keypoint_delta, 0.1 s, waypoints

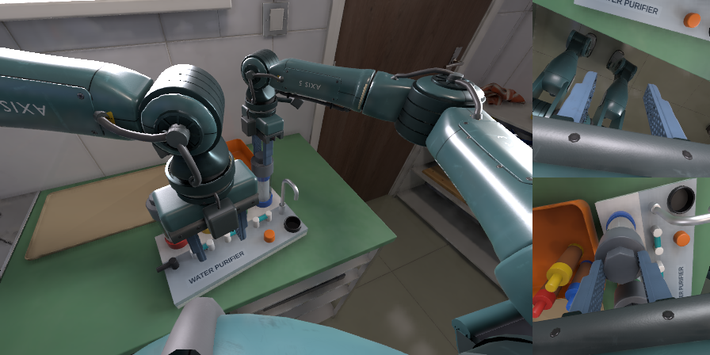R -10 354 463, 0 100 -1, 53 0 -85, 38. L -68 299 182, 0 100 1, 85 -1 53, 54. Base. Camera 1363, 0 68 73, 100 0 0

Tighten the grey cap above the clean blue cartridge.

R501500501519501469478501532 L500500501500500501500500500 B500500500
